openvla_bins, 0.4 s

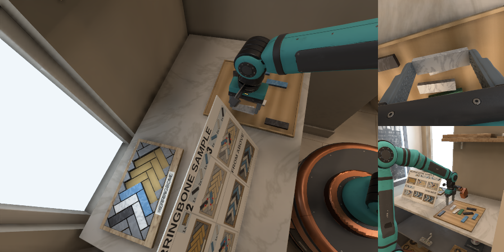R 201 -70 672, 14 47 87, -90 -30 31, 80. Base. Camera 649, -14 -46 -88

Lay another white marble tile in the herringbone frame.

59 117 146 135 149 169 163 128 128 128
